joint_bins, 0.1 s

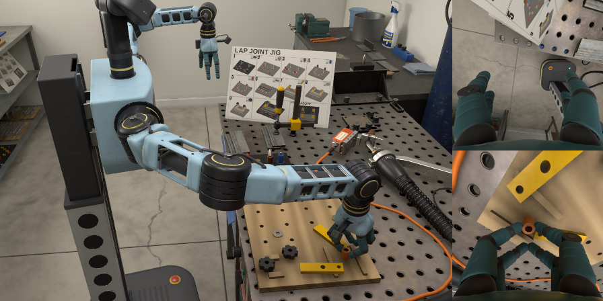R joints 104 66 -117 74 -77 71 64, 529 -458 49, 11 7 -99, -52 85 0, 15, tips 18 -14 130, 19 17 131, -19 7 127, -19 -6 127. L joints 3 106 9 109 -71 96 -69, 387 417 207, 0 0 -100, 0 -100 0, 112, tips 19 66 131, 19 -66 131, -19 -66 131, -19 66 131. Torso joints 670. Base. Camera 47 -1071 777, 22 82 -53, 96 -27 -1

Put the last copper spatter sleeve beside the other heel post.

132 129 130 135 127 134 124 1 128 128 128 128 128 128 128 128 128 128 128 128 128 128 128 128 128 128 128 255 128 128 128 128 128 128 128 128 128 128 128 128 128 128 128 128
